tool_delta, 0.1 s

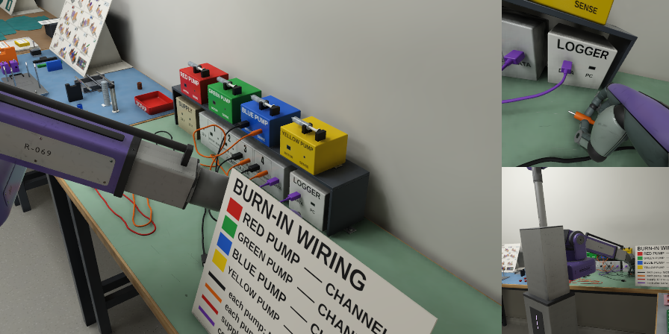R 66 735 913, -8 93 35, 98 0 21, 0, tips 19 37 103, 19 58 103, 7 32 74, -8 28 68, -17 30 58. Base. Camera 1530, 0 51 86, 100 1 0

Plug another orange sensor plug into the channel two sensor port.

R521493478498499508500t499507496i501492496m500500497r500500496l500501499 B500500500
